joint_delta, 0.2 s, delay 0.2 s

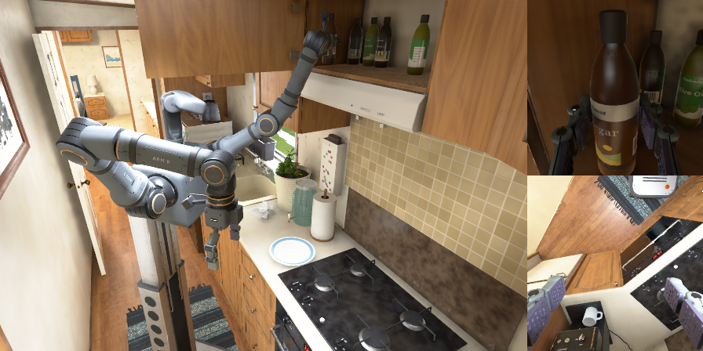R joints 5 146 109 146 -79 11, 402 -338 535, 0 0 -100, 0 100 0, 106. L joints 116 1 41 -87 -88 -156, 496 456 991, 4 100 0, 100 -4 0, 48. Torso joints 930. Camera 708 -897 1037, -31 85 -42, 94 34 -1

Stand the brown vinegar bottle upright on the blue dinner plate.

R500501500501500500500 L482420577383425433491
